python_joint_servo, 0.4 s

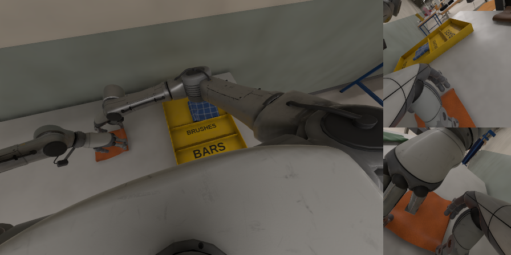R joints 67 2 -81 76 68 -43 -5, 513 286 846, 0 2 -100, -3 100 2, 66, tips 12 10 134, 26 92 135, 7 93 135, -11 43 71. L joints 43 82 -80 130 87 -32 -42, 400 283 846, 0 2 -100, -3 100 2, 68, tips 12 -8 134, 25 -92 135, 7 -93 135, -11 -43 72. Torso joints 784. Base. Camera 114 -16 1461, 41 -14 -90, -31 -95 0
right.servo_j([1.175, 0.028, -1.419, 1.329, 1.193, -0.753, -0.086])
right.gripper.move(0.066)
right.move_thumb(0.012, 0.010, 0.134)
right.move_index(0.026, 0.092, 0.135)
right.move_middle(0.007, 0.093, 0.135)
right.move_ring(-0.011, 0.043, 0.071)
left.servo_j([0.747, 1.433, -1.393, 2.275, 1.524, -0.550, -0.741])
left.gripper.move(0.068)
left.move_thumb(0.012, -0.008, 0.134)
left.move_index(0.025, -0.092, 0.135)
left.move_middle(0.007, -0.093, 0.135)
left.move_ring(-0.011, -0.043, 0.072)
torso.move(0.784)
base.move(0.000, 0.000, 0.000)

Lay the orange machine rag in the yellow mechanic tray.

right.servo_j([1.158, 0.060, -1.414, 1.362, 1.191, -0.740, -0.094])
right.gripper.move(0.044)
right.move_thumb(0.013, 0.019, 0.134)
right.move_index(0.026, 0.080, 0.135)
right.move_middle(0.007, 0.081, 0.135)
right.move_ring(-0.011, 0.044, 0.071)
left.servo_j([0.743, 1.410, -1.396, 2.292, 1.431, -0.562, -0.651])
left.gripper.move(0.041)
left.move_thumb(0.014, -0.023, 0.134)
left.move_index(0.025, -0.080, 0.135)
left.move_middle(0.007, -0.081, 0.135)
left.move_ring(-0.011, -0.043, 0.071)
